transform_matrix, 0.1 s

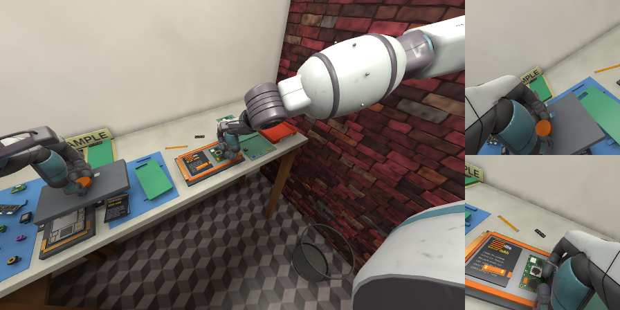R 611 -243 29, 0 16 -99, 99 -12 -2, 4, tips 24 41 133, 26 77 136, 9 54 93. L 628 143 119, 2 -3 -100, -100 0 -2, 28, tips 21 -35 154, 34 -83 155, 9 -83 154. Base. Camera 248 -44 428, 60 -38 -70, -53 -85 0
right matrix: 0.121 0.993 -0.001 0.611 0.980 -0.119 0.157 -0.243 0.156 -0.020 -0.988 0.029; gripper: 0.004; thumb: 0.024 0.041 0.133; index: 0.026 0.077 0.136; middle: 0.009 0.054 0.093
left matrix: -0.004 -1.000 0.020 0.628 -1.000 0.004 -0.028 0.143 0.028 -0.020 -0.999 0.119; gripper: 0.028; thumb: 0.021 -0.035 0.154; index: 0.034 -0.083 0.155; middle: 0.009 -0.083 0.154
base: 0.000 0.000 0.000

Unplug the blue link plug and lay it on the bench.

right matrix: 0.123 0.992 -0.002 0.611 0.981 -0.121 0.154 -0.258 0.152 -0.021 -0.988 0.019; thumb: 0.025 0.040 0.133; index: 0.026 0.076 0.136; middle: 0.009 0.054 0.092
left matrix: -0.004 -1.000 0.019 0.629 -1.000 0.003 -0.027 0.143 0.027 -0.019 -0.999 0.118; gripper: 0.012; thumb: 0.022 -0.044 0.152; index: 0.033 -0.077 0.153; middle: 0.009 -0.079 0.153
